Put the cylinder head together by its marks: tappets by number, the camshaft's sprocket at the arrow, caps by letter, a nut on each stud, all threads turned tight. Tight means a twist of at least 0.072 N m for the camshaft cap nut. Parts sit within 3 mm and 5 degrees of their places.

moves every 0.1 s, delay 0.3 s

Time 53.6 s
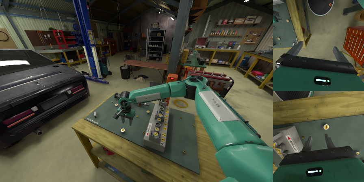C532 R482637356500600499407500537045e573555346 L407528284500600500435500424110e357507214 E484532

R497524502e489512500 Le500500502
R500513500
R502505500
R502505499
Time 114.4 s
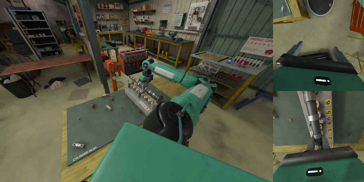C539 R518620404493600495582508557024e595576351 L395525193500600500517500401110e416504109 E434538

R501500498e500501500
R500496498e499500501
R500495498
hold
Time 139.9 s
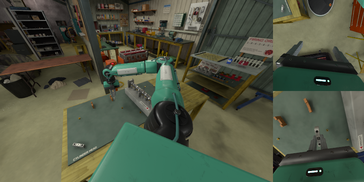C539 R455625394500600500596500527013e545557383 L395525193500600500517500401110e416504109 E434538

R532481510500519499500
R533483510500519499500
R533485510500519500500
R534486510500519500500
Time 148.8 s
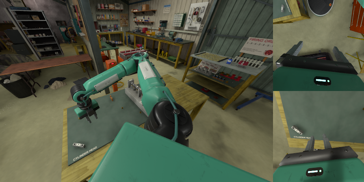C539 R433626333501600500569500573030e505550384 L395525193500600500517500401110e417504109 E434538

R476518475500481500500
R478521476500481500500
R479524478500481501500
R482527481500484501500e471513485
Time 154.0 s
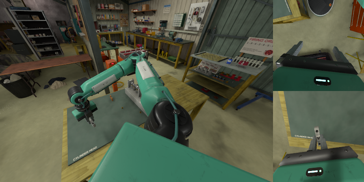C539 R430627331500600499565501576013e507550384 L395525193501600500517500401110e417504109 E434538

R538486526500520499500
R539486525501520500500
R541487524501520500500
R542488523500520500500
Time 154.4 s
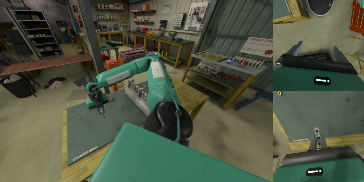C539 R447619344500600499586501551013e530552385 L395525193500600500517500401110e416504109 E434538

R542489522500520499500
R542489521500520499500
R543491519500520499500
R545491518500520500500
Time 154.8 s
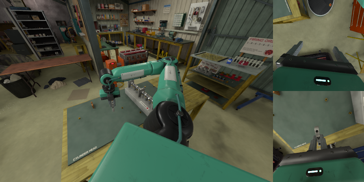C539 R463614354499600500597501524013e553558381 L395525193500600500517500401110e416504109 E434538

R545492517500519500500e541523473
R546493516500520500500e540524470
R545494514500520499500e537517470
R545495513500520499500e537503468
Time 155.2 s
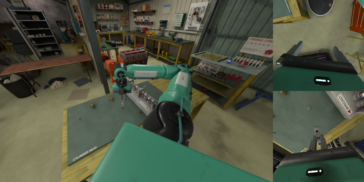C539 R481610363500600499600500495013e573566371 L395525193500600500517500401110e416504109 E434538

R545496512500520499500e538490466
R545496510500520499500e538481464
R544497508501519500500e532481463
R543498508501520500500e530482462
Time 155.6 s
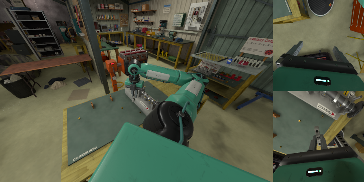C539 R500608369499600499594500466013e590573358 L395525193500600500517500401110e416504109 E434538

R541500507500520500500e527483463
R541502506500520499500e521490466
R539504505500518499500e519499467
R537508504500516500500e516502468
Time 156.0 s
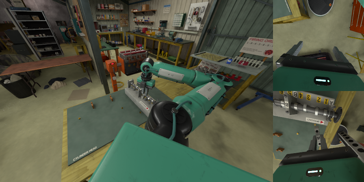C539 R516607373499600500583500444013e604566342 L395525193500600500517500401110e416504109 E434538

R528513502500511500500
R517515500500506500500
R508514499
R502510500501501500500
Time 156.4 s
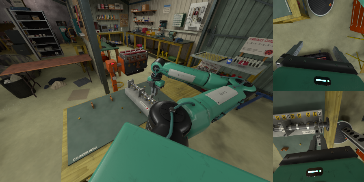C539 R534609376500600499562500422013e613564328 L395525193500600500517500401110e416504110 E434538

R500506500
R500503499
hold
hold
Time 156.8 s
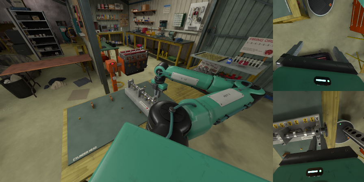C539 R538615377500600499558500418013e614564324 L395525193500600500517500401110e415504110 E434538

R501499499
hold
hold
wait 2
R500499498
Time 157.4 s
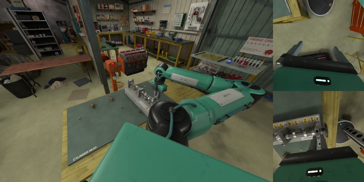C539 R538616377500600500557500418013e615564323 L395525193500600500517500401110e416504110 E434538

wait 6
R501500499499500499500
R501501498497500498500
R500503497
R500504498e500503501
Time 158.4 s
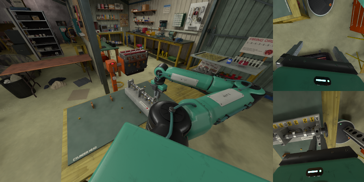C539 R538616376500600500557500418013e615564323 L395525193500600500517500401110e416504110 E434538

R501505499
R501505499
R501504499
R501505499
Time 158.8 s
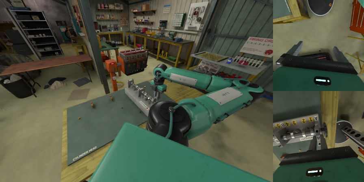C539 R538617376502600497557497418013e614563325 L395525193500600500517500401110e416504110 E434538

R501505499
R500505499
R500504499
R501504499
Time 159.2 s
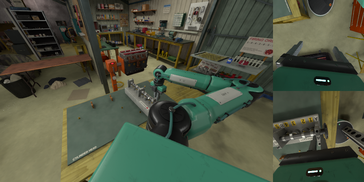C539 R538620376502600497557497418013e614563325 L395524193500600500517500401110e416504110 E434538

R501505499
R501505498
R501504499
R501504499
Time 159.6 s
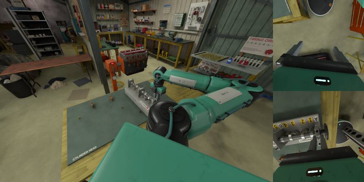C539 R538622376502600497557497418013e614563325 L395524193500600500517500401110e416504110 E434538

R500505499e499503501
R500505499e499503501
R501504499e498503501
R501503499
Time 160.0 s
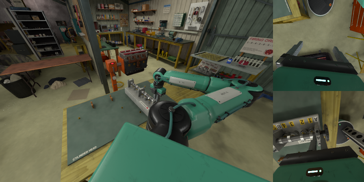C539 R538624376502600497557497418013e614563325 L395524193500600500517500401110e416504110 E434538

R501501499500500500500
hold
hold
R501501499500500500510
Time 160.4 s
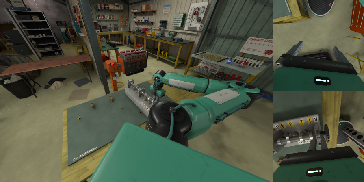C539 R538628376502600497557497418013e614566325 L395526193500600500517500401110e416504110 E434538

R501501499500500500509
hold
hold
R501498499
R501492499
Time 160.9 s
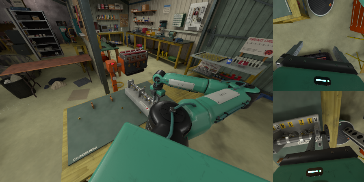C539 R538628376502600497557497418023e614566325 L395526193500600500517500401110e416504110 E434538

R501486500500499500500
R505480504500494501500
R511478509500488501504e502497496
R516482514500483501500e502500495
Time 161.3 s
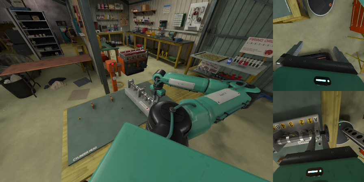C539 R538627376502600497557497418022e614566325 L395526193500600500517500401110e416504110 E434538

R520489518500481500500e501500498
R522495522500480500500e502498497
R523501522500481501500e500501499
R524504523501481501500e500498499
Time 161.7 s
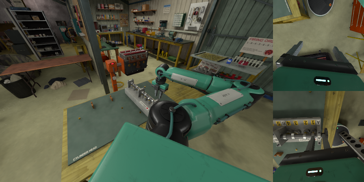C539 R542619379501600497569497428026e615565324 L395525193500600500517500401110e416504110 E434538

R525510523501480500500e500501500
R524510523501480500500e499502502
R524514522500480501500e499504502
R522517521500480501500e498505504
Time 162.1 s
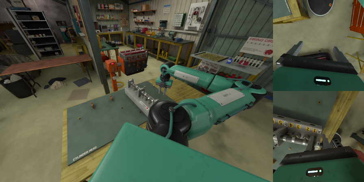C539 R553619390501600498588498453026e615563323 L395525193500600500517500401110e416504110 E434538

R522520521501480500500e497504506
R521523520501480500500e497504506
R519524517501480500500e497506506
R516527515501480500500
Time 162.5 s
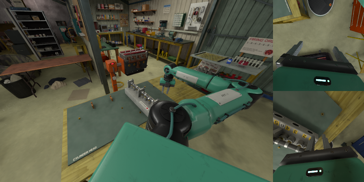C539 R561625399500600498597499477026e614565324 L395525193500600500517500401110e415504110 E434538

R515530514501480500500
R513532511501481501500
R510533508501482501500e496511506
R506533505501486500500e496514505
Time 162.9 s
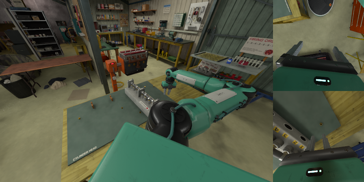C539 R570637407501600499600499509026e613567327 L395525193500600500517500401110e415504110 E434538

R503530503501490500500
R502522500
R501512499
R500505499
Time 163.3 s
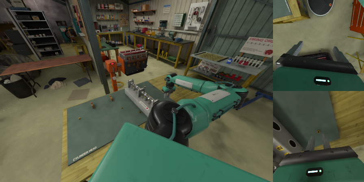C539 R573650411500600499595500530026e611571330 L395525193500600500517500401110e415504110 E434538

R500502499
hold
hold
hold
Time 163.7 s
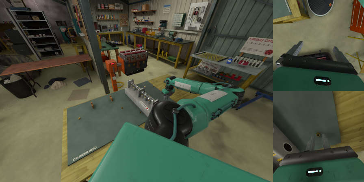C539 R573657411500600499594500534026e610573331 L395525193500600500517500401110e415504110 E434538

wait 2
R500505499500499500500
R500511500
R500513500
R500510499e498507502
R500506499
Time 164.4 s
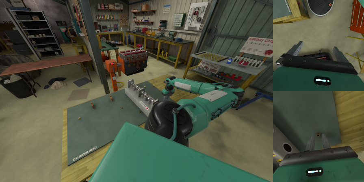C539 R573658411500600500594500535026e610573331 L395525193500600500517500401110e415504110 E434538

hold
hold
R500498498501500500474
hold
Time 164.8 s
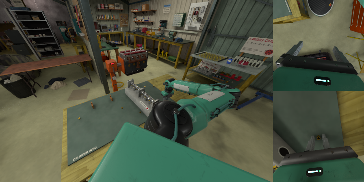C539 R573662411500600499594500535026e609575332 L395525193500600500517500401110e415504109 E434538

hold
hold
hold
hold
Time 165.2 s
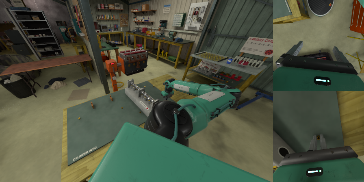C539 R573662411500600500594500535012e609575332 L395525193500600500517500401110e415504110 E434538

R501492499
R501485499500499500500
R500478498500493500500
R499475497500487500500e503493496
R498476497500483500500
R498481497500481500500
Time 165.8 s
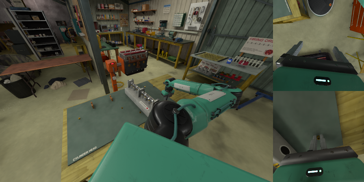C539 R573660411500600500593500536011e610574331 L395525193500600500517500401110e415504109 E434538

R498484497500480500500
R498484496500480500500e502495497
R497484495500480500500e502495497
R497485495500481500500e502495497
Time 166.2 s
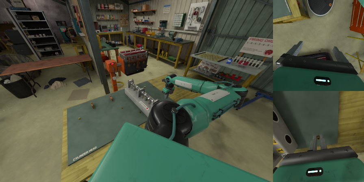C539 R572651411500600500583500556011e611571330 L395525193500600500517500401110e415504110 E434538

R497485495499480500500e502494497
R496485495499480500500e502494497
R496486494500480500500e502496496
R495486494500481500500
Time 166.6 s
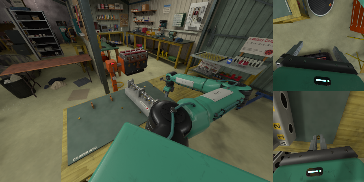C539 R571644409500600500564500577011e612568329 L395525193500600500517500401110e415504110 E434538

R496486493500481500500
R495487493500480500500
R495487493500480501500
R494487493500481501500e502499496
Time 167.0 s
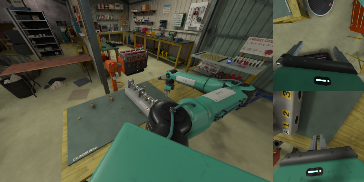C539 R569639407500600500539500592011e613566327 L395526193500600500517500401110e415504109 E434538

R494487492500481500500
R494488492500481500500
R494487492500480500500
R494488492500480500500e502497496
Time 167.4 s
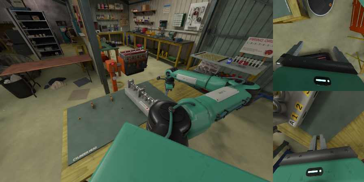C539 R567635405500600500515500599011e614564326 L395526193500600500517500401110e415505110 E434538

R494488492500480500500e502499496
R494489491500481500500e501497498
R493489491500481500500e501496498
R493490491500480500500e502498498
